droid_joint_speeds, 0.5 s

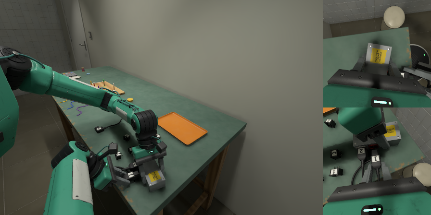R joints 76 7 -110 118 -153 82 99, 439 101 19, 58 25 -78, 40 -92 0, 26. L joints 45 37 -57 111 60 -83 -9, 542 107 22, 14 -31 -94, -93 -36 -1, 60. Torso joints 662. Camera 540 -264 510, 6 88 -48, 100 -6 2

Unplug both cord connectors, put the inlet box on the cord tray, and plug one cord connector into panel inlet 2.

[-0.01, 0.01, 0.00, 0.01, 0.00, 0.00, 0.00, 0.88, 0.00, 0.00, 0.00, 0.00, 0.00, 0.00, 0.00, 0.57, 0.000]
